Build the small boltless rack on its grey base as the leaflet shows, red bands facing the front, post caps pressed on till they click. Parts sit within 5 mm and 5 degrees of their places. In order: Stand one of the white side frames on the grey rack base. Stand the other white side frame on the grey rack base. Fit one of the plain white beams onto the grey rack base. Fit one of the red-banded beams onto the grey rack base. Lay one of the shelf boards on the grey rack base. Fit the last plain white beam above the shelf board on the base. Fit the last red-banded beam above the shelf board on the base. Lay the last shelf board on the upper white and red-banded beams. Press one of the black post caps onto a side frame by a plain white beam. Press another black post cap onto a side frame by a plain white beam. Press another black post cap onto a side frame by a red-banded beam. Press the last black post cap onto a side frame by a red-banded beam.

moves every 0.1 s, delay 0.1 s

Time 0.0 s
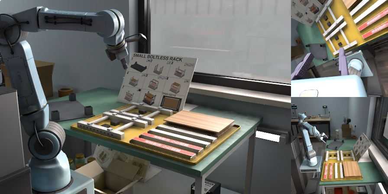C516 R482550545521580556551539424072e390513517

hold
B500505500
B500518500
B500533500
B500544500
B500547500
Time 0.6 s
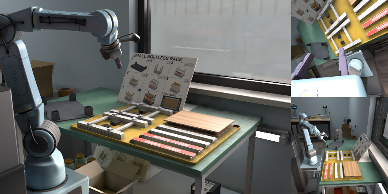C516 R472550552521580556551539424072e380513524

B500542500
B500530500
B500513501
B500501503
B500497509
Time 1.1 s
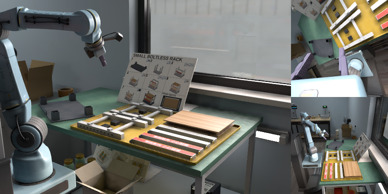C516 R461550560521580556552539424072e369513532

B500499516
B500500523
B500500530
B500500536
B500501542
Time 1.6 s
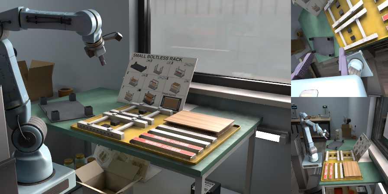C516 R457550567516580557559539429072e368513531

B500501548
B500500554
B500500560
B500500564
B500500568
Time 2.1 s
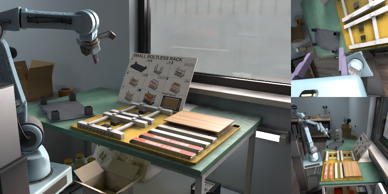C516 R446550582503580559572539443072e367513528

B500500572
B500500577
B500500578
B500500581
B500500582
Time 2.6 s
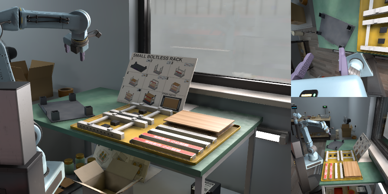C516 R426550598486580558586539466072e366513523

B500500584
B500500583
B500500584
B500500582
B500500581
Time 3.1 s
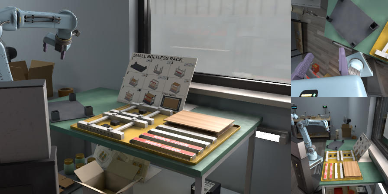C516 R400550608469580551592539495072e367513518

B500500580
B500500576
B500500574
B500500571
B500500566
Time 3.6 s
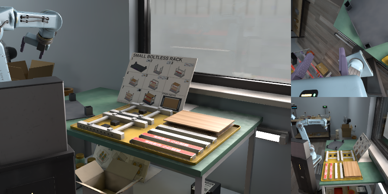C516 R375550610455580539589539522072e369513514

B500500562
B500500557
B500500552
B500500545
B500500540
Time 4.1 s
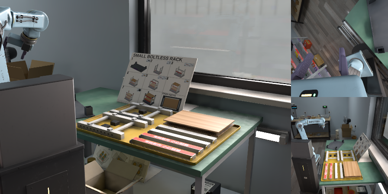C516 R357550606448580529583539540072e371513511

B500500533
B500500527
B500500519
B500500513
hold
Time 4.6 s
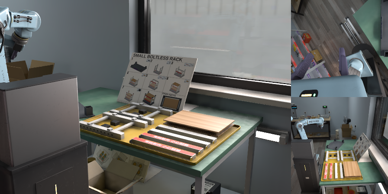C516 R349550604446580524579539547072e373513510

hold
hold
R505502503500498499500
R512504506501495498500
R522507510502491497500
R531510513502487495460
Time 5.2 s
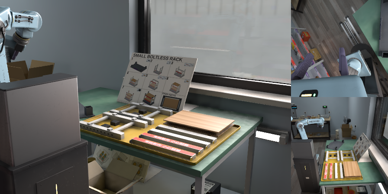C516 R353551605446581522577537552072e373513514

R537512516503484494500
R538513517503483494500
R538513516503483494500
R537514515504482494500
R536513513504482494500
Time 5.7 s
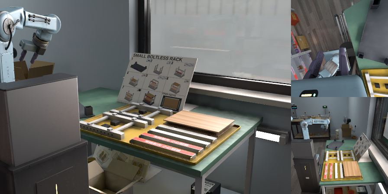C516 R373557614450586511560526575032e374511533

R534512511504482494500
R532512510504482494500
R531513510503481495500
R529512509503482495500
R529512507504482495500
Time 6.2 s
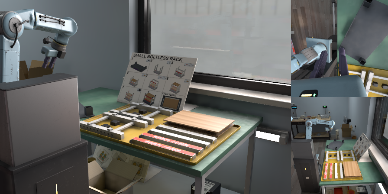C516 R391564620456590500532515593032e375512550

R528511505504482496500
R527511506503481496500
R525511505503481496500
R524511504503481496500
R523511503502482496500
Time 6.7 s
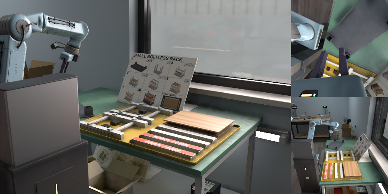C516 R406570623465593493498507600032e378515561

R523511503502482496500
R523510502503482497500
R522510500502481497500
R521511500502481497500
R521511501502481497500
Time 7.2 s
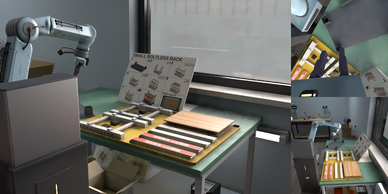C516 R418576624474596485464504593032e382518568

R520510499501481497500
R519510499501481497500
R518510498501481498500
R519510497500481498500
R518510497500482498500
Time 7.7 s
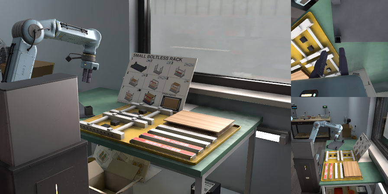C516 R429582624485597480433505574032e386520573

R517509496500482498500
R516510496500481497500
R516510496499481498500
R515509495499481498500
R515509494499481498500
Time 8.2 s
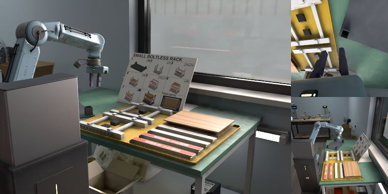C516 R438587622496597476411508546032e388521574

R514509493498481498500
R514509494498481498500
R514509494497481498500
R514508492497481498500
R513509492497482499500
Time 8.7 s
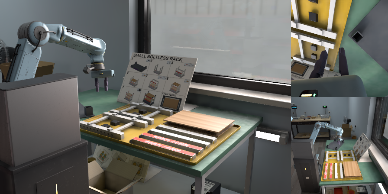C516 R446592618509596472401512510032e390522574

R512509491496482499500
R512509491495481498500
R511508491495482498500
R511508490495482499500
R511509490495482499500
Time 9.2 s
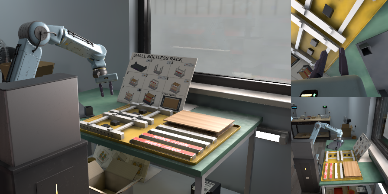C516 R453597614522593470404514474032e390521573

R511509489494482498500
R510508489493482498500
R509508489493482499500
R509508489493482499500
R509508488492483499500
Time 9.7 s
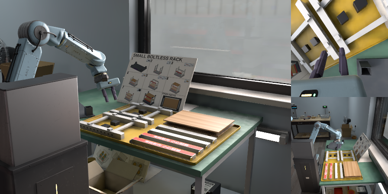C516 R458602608534588468419511442032e390521571

R508508487491483499500
R507508488492485499500
R506508490493487499500
R505506493495491499500
R503504496497495499500
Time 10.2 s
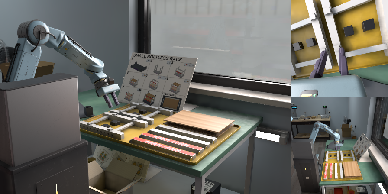C516 R463606602545583467439502421032e390520570

R501502498
hold
R500500499500500500500
hold
hold
R502504499
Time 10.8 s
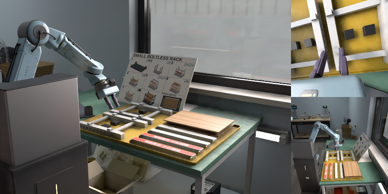C516 R463607601547582467442501419032e390520570

R504508497500499500500
R506513495
R507516493e510504504
R509517493
R508515494
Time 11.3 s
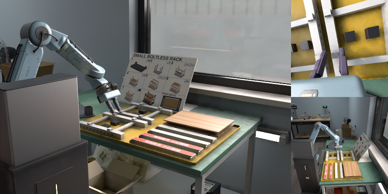C516 R466613598547582467442500418032e394522573

R507513495
R506512495
R504508497
R503505498
hold
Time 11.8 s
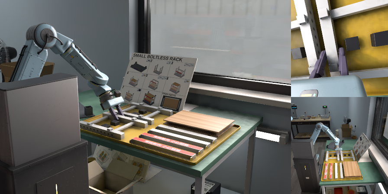C516 R469619596547582467442501418032e397524575

hold
R500500500499500500483
hold
hold
R499500500
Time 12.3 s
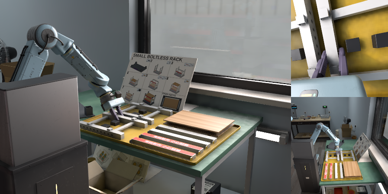C516 R470620596547582467442500418025e397524575

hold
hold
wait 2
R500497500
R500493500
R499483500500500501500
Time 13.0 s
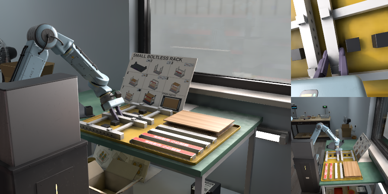C516 R470619596547582467442501418024e397524574

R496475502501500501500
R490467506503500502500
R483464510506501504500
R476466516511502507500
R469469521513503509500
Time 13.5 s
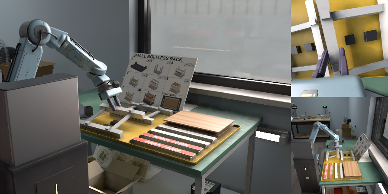C516 R464604599543587474441505419028e390518563

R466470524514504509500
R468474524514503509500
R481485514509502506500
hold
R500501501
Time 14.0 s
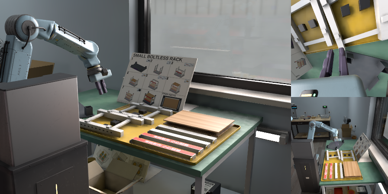C516 R450591609530595491437513424015e385515555

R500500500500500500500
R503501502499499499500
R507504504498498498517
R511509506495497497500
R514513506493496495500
